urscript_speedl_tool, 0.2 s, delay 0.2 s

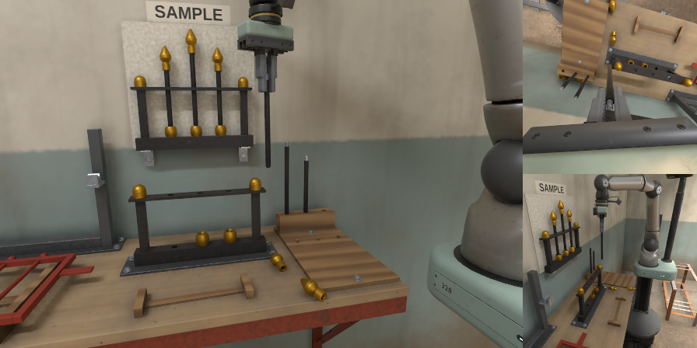R 12 -60 661, 1 100 0, -86 0 -51, 11. Base. Camera 312, 0 19 98, 100 1 0

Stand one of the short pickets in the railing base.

speedl(in_tool([-0.079, 0.152, 0.074, 0.00, -0.01, -0.38]), a=5)
rq_move(254)
set_base([0.000, 0.000, 0.00])
